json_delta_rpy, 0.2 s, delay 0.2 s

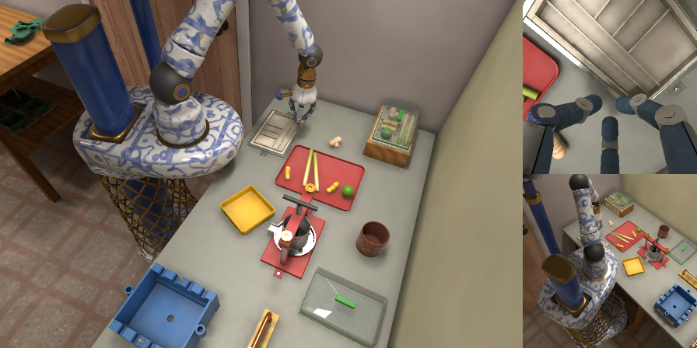R 391 249 76, -4 1 -100, 3 100 1, 17, tips 0 -18 147, 14 8 146, -14 8 147. Base. Camera 446 -669 882, -13 61 -78, 98 21 0

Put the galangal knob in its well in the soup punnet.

{"arm": {"position": {"x": 31.1, "y": -8.4, "z": 0.9}, "rotation": {"roll": 1.1, "pitch": 1.1, "yaw": -3.1}, "grip": 0.32}}
